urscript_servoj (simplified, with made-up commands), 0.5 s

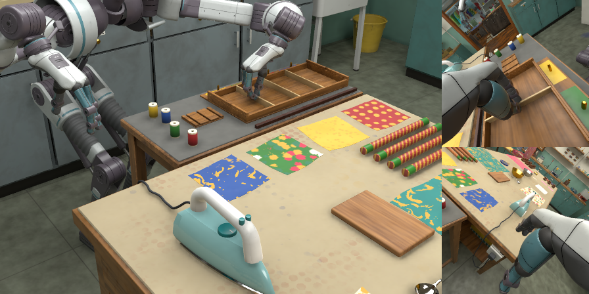R joints 29 82 39 112 83 -86 17, 603 -574 188, 0 0 -100, 100 0 0, 119, tips 21 -14 152, 30 130 154, 6 130 155. L joints 111 43 -65 99 110 -81 -49, 700 80 36, -1 -3 -100, 23 97 -3, 0, tips 21 -47 153, 30 -66 155, 6 -68 154. Torso joints 274. Base. Camera 1597 -1317 808, -51 69 -51, 80 60 0
right: servoj([0.5015, 1.4371, 0.6773, 1.9498, 1.4421, -1.5068, 0.2943])
right: rq_move(0)
right: set_thumb([0.021, -0.014, 0.152])
right: set_index([0.030, 0.130, 0.154])
right: set_middle([0.006, 0.130, 0.155])
left: servoj([1.9389, 0.7444, -1.1310, 1.7325, 1.9285, -1.4069, -0.8516])
left: rq_move(255)
left: set_thumb([0.021, -0.047, 0.153])
left: set_index([0.030, -0.066, 0.155])
left: set_middle([0.006, -0.068, 0.154])
set_torso([0.274])
set_base([0.000, 0.000, 0.0000])

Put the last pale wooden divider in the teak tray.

left: rq_move(243)
left: set_thumb([0.021, -0.043, 0.153])
left: set_index([0.030, -0.071, 0.155])
left: set_middle([0.006, -0.072, 0.154])
